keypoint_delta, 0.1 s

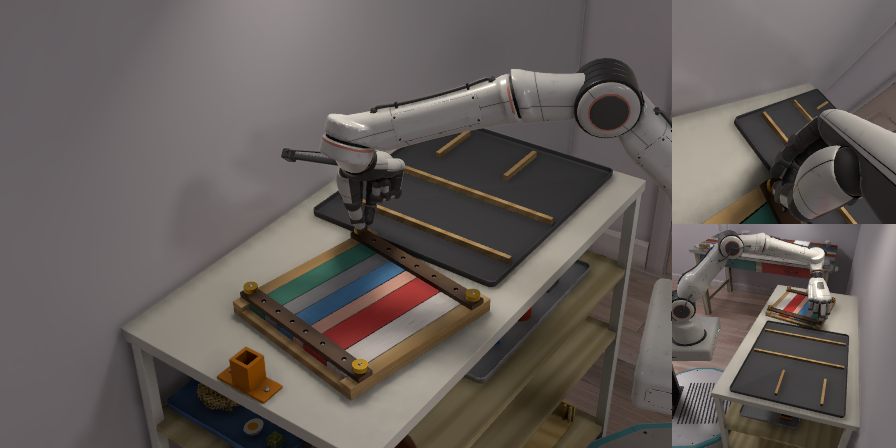R 2 1063 1609, -1 100 3, 27 -3 96, 0, tips 19 57 174, 33 79 177, 9 79 175, -15 61 80, -31 59 73. Base. Camera 1132, -2 55 83, 100 4 0

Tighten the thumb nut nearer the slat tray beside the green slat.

R501500503489500467505501520t502483502i501514501m500514503r500497512l501497510 B500500500
